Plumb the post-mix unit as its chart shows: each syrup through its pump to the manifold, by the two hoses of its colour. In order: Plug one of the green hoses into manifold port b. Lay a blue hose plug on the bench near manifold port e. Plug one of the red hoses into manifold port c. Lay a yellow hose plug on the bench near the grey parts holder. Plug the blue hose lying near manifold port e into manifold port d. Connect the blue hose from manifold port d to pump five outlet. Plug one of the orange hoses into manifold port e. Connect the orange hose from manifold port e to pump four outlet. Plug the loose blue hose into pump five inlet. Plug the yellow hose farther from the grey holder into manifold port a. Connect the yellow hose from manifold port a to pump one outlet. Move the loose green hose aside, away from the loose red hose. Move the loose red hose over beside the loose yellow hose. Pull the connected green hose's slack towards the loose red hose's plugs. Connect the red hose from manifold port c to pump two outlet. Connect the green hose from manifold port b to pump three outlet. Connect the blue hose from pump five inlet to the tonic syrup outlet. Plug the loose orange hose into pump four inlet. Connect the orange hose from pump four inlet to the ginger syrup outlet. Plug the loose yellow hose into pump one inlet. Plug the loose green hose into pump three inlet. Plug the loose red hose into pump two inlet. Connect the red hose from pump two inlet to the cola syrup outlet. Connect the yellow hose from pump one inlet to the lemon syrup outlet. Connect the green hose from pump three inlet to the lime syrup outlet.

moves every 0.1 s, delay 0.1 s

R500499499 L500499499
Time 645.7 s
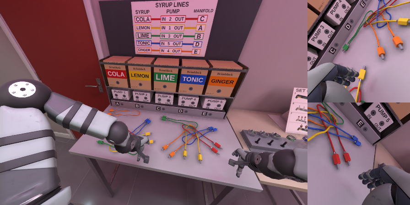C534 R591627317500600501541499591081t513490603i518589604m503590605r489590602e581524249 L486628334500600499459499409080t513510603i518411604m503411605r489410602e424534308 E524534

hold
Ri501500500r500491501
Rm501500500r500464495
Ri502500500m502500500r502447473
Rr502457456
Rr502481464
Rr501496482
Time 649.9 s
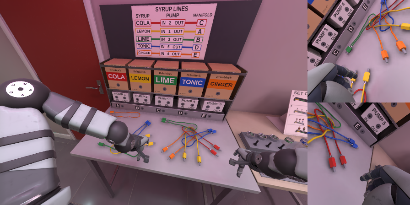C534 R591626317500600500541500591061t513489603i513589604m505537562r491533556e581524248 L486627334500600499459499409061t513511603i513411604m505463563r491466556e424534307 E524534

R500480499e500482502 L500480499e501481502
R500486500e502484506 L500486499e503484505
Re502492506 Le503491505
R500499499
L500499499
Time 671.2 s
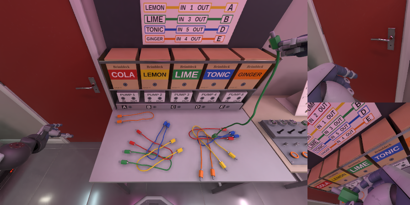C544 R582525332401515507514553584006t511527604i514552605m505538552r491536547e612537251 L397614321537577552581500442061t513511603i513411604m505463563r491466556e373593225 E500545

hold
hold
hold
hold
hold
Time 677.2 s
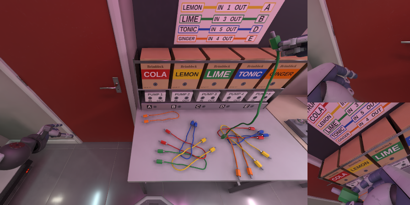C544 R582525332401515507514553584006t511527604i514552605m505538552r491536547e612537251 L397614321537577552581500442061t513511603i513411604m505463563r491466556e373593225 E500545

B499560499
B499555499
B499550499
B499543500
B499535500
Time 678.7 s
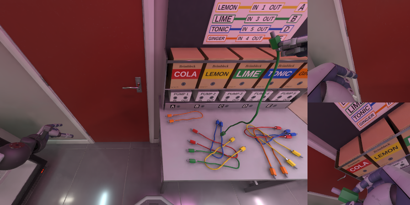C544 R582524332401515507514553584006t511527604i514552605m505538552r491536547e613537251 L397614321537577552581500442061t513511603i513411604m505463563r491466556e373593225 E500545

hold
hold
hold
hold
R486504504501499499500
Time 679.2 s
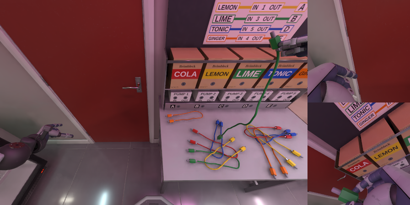C544 R582525332401515507514553584006t511527604i514552605m505538552r491536547e612537251 L397614321537577552581500442061t513511603i513411604m505463563r491466556e373593225 E500545

R472509510501499497500
R462514514502499496500
R456516516503498496500t503515495
R455521516503498496500t503517494i502483494
R459527515503498495500t503520493i503480492
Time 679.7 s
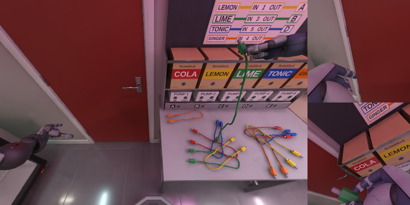C544 R565532339402521504514550586006t511527604i514552605m505538552r491536547e614542254 L397614321537577552581500442061t513511603i513411604m505463563r491466556e373593225 E500545

R468536510504497494500t504523491i504477490
R478545505504497493500t505526489i502475488
R487550501504497493500t507523490i500478489
R491552499504497493500t507516495i502485494r500501499
R492552498504497492500t507512496i502489496
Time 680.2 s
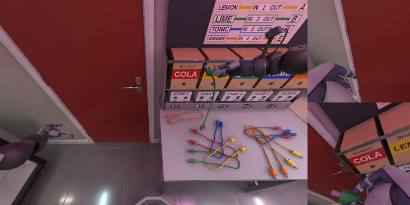C544 R551555344405532501515542589005t508527604i513551605m505538552r491536547e616549258 L397614321537577552581500442061t513511603i513411604m505463563r491466556e374593225 E500545

R492552499504497492500i502489496
R492552499504497492500t503512497
R492552499504498492500t501513496i501487496r500499501
R492552498504498492500t501515495i501485495
R492551498504497492500t502516495i502485495
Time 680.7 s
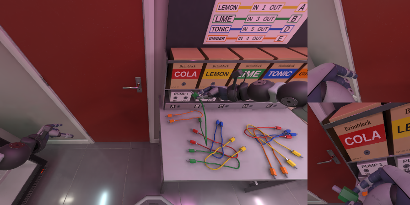C544 R547584344411546499516533593006t512526604i513552605m505538552r491536547e619556258 L397614321537577552581500442061t513511603i513411604m505463563r491466556e373593225 E500545

R492552498504498492500e499513510
R492552498504498492500t502515495
R492551498504498492500
R492552498504499492500
R494552498504500492500
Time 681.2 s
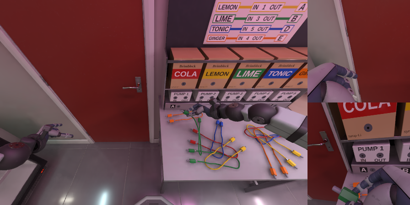C544 R542613344419559499517524596006t511526604i513552605m505538552r491536547e618562264 L397613321537577552581500442061t513511603i513411604m505463563r491466556e373593225 E500545

R499550496503503492500
R514539493501510493500t501514496i502486495
R529526490499516495500
R537513487498519498500
R539504487497520500500
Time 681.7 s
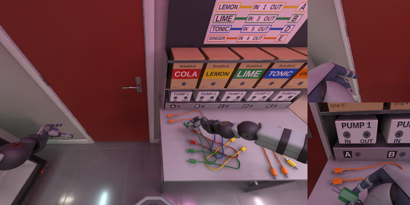C544 R550634341428569513535520591006t511526604i513552605m505538552r491536547e618567265 L397614321537577552581500442061t513511603i513411604m505463563r491466556e374593225 E500545

R540500488497521500500
R539499489497521500500
R538500491497521501500t501513496i502487496
R536501493496520501500
R534502501497520501500
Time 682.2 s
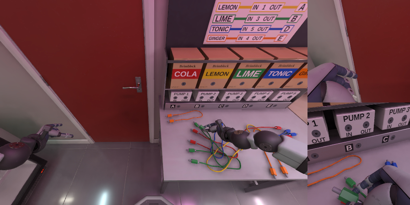C544 R571635336437569536567525570006t510526604i513552605m505538552r491536547e624573250 L397613321537577552581500441061t513511603i513411604m505463563r491466556e373593226 E500545

R530502511497521502500
R524505524497521502500t501512497i502488496
R519507537497521502500t501511497i502489496e486484545
R516509545498520502500i502488496e479485554
R513510548498520502500t502514495i502487495e472488557
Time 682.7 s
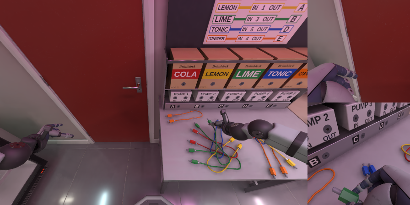C544 R585638349451569553587532538006t510526605i513552605m505538552r491536547e621569259 L397614321537577552581500441061t513511603i513411604m505463563r491466556e373593226 E500545

R512508548499519502500t503517494i503484494
R510510546499518502500t503520492i504481492
R507513538499515502500t503526489i504475488
R504516531499512501500t505530486i502471484
R503518524500509501500t509529486
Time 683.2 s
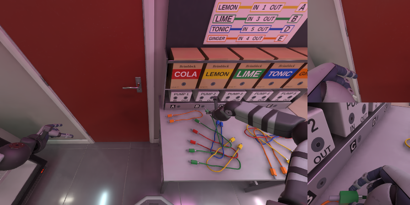C544 R591645374467569564593537509002t505529603i519550605m505538552r491536547e605567285 L397614321537577552581500442061t513511603i513411604m505463563r491466556e374593225 E500545

R501517519500506501500t513529487i502471484
R500513513500504500500t515526489i503475487
R500509508500503500500t515521492i502481491
R500505503t515515496i501487495r500501499
R500501500t512508499i498495498
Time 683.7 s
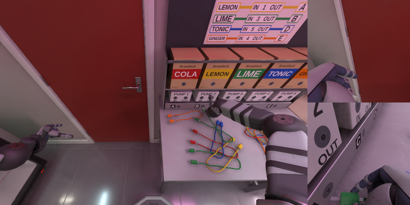C544 R592652382472569567593538499004t506528603i517550605m505538552r491536547e595573295 L397614321537577552581500442061t513511603i513411604m505463563r491466556e374593225 E500545

Rt509507499
Rt505507498i499494498m500500501r500499501
Rt502509498i501492498m500499502r500499502
Rt500511497i501489497m500500501r500499501
Rt500513496i502486496
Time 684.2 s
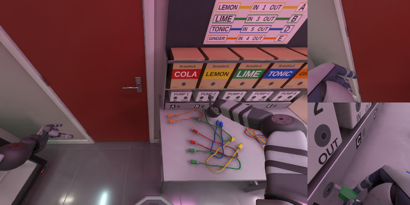C544 R591652382472569567593537500006t515526605i513553606m505537553r491536547e594573295 L397614321537577552581500442061t513511603i513411604m505463563r491466556e374593225 E500545

R501498499499498500500t500514495i503485495
R500496499495494500500t500513496i502487496
R500494500492491500500t500512496m500500499
R498494500492490500500t500511497i501488496
R499496499493492500500t501510497r500501499
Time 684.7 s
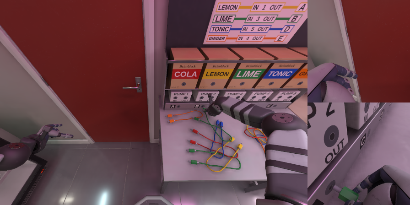C544 R591651383466574558593537506006t513527604i513552606m505538553r491536547e594572296 L397614321537577552581500442061t513511603i513411604m505463563r491466556e374593225 E500545

R500497499t501510497
Ri502489496
Rt500511497
hold
Rt501514495i502486495
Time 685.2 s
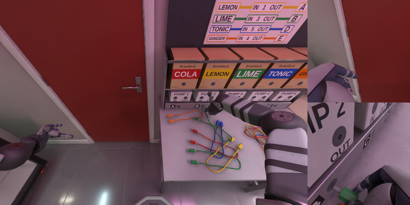C544 R591650382464577553592538509006t512526605i513552605m505538552r491537546e593570296 L397614321537577552581500442061t513511603i513411604m505463563r491466556e374593225 E500545

R500500499500502500500t502516495i503485495
R500501500500504500500
R499501500500506500500i502484495
R499500500500506500500
R500500500500505500500
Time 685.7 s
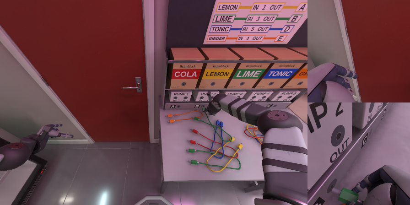C544 R590651383466577555592538504006t510527604i514552606m505538552r491537546e591571297 L397614321537577552581500442061t513511603i513411604m505463563r491466556e374593225 E500545

R500500500t503513496i503487495
R500499502t502511497i502488496
R501499503501501501500t502510497i502490496
R501499503503501501500i501490497
R501498502505502500500
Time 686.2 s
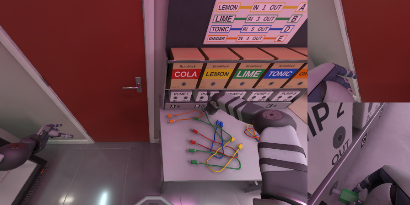C544 R591651384469576557592538499006t509526604i514552605m505538552r491537546e589572299 L397614321537577552581500442061t513511603i513411604m505463563r491466556e374593225 E500545

R500498502508503500500t505514496i502486495m500500501
R499499502508503500500t506519494i503480492
Rt506521493i503478491
Rt507523491i503476489
Rt507524490i502474487
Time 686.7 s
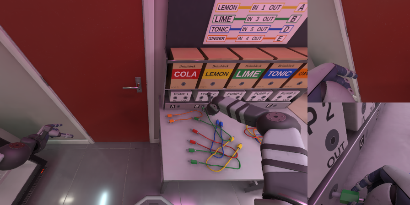C544 R591651385472571564592538499004t508528604i516552606m505538553r491537546e591572298 L397614321537577552581500442061t513511603i513411604m505463563r491466556e373593225 E500545

Rt508523490i502475488
Rt509522491i503476489
R499498501503501500500t509520493i503478491m500500499
R498499498507503500500t509519493i503479491
R498499493512504500500t509517494i503481492
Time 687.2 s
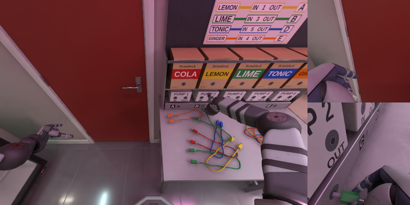C544 R591651385473569567593538499004t507528604i513552606m505538553r491537546e591573297 L397614321537577552581500442061t513511603i513411604m505463563r491466556e373593225 E500545

R498500489516506500500t508515495i503483494
R499501487516506501500t506511497i502488496
R499501489513505501500t503507498i500492497
R500500492508503500500t502508498i501491497m500500501
R500500496504501500500t500510497i501489497
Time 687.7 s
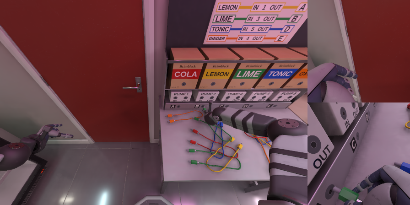C544 R590651380479551584592539499007t513526605i513552605m505538552r491537546e598575292 L397614321537577552581500442061t513511603i513411604m505463563r491466556e373593225 E500545

Rt501514496i502486496
Rt501516495i503484495
R500499499t501515496i502485495
Rt501513496i502487495
Rt501511497i501488496
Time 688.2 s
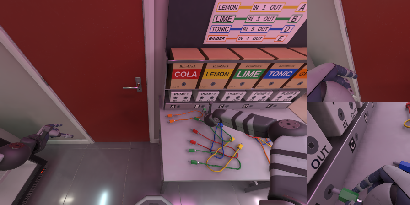C544 R590651380480549585592539500006t512526605i513552606m505538553r491537546e599575292 L397614321537577552581500442061t513511603i513411604m505463563r491466556e374593225 E500545

Ri502489497
R501499499499500500500t501510497i501490497
R501499500496499500500
R501498502492498500500t501508498i501491497
R501498503489497500500r500499501
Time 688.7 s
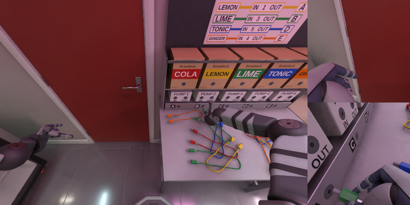C544 R590651380479553582592538499006t511526605i513552606m505538553r491537546e598575292 L397614321537577552581500442061t513511603i513411604m505463563r491466556e374593225 E500545

R501498504486496500500t501508498i502492497
R502498504485495500500m500500501
R502497503486495500500t501510497i502491497
R502498502490497500500t501513496i501488496
R501499501493498500500t502515495i502485495m500500499
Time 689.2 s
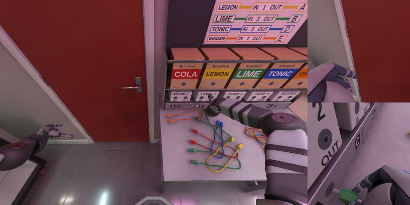C544 R591650382473571565592538497006t511526605i514552605m505538554r491536547e594572296 L397614321537577552581500442061t513511603i513411604m505463563r491466556e374593225 E500545

Rt502516495i502484495
Ri502484494
Rt503515495
Rt503514496i502486495
Rt503513496i502487496r500501499
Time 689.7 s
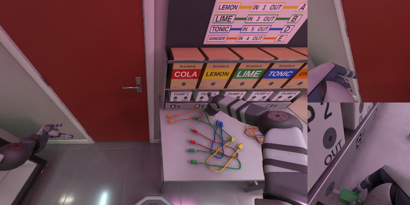C544 R591651382472574562592538497006t510526604i513551605m505538553r491536547e591571297 L397614321537577552581500442061t513511603i513411604m505463563r491466556e374593225 E500545

Rt503512496i502488496
R500499500499501500500
R500498501497503500500t502511497i502488496
R499498501496504500500
R500499501496504500500t502513496i502487495
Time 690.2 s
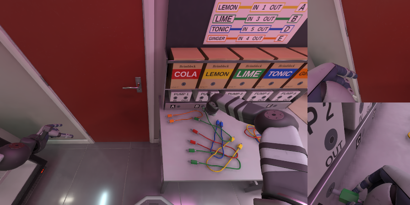C544 R591650383474575560592538493006t510526604i513552606m505538553r491537546e589571298 L397614321537577552581500442061t513511603i513411604m505463563r491466556e374593225 E500545

R500499502498503500500
R500499503t503514496
R501499503501501500500t503515495i502486495
R501499503503501500500t503516495i502485495
R500499502506502500500
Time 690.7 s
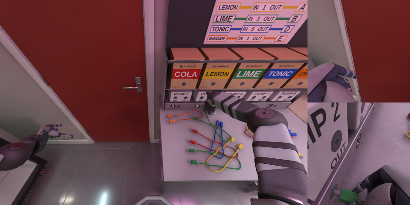C544 R591650384476577559592538489006t510526604i513551605m505538553r491537546e585572301 L397614321537577552581500442061t513511603i513411604m505463563r491466556e374593225 E500545

R500500501508503500500t504516495i503484494
R500500501507503500500t505518494i504481493
Rt506520493i504479491
Rt505522492i502477490
Rt507523491i501476489
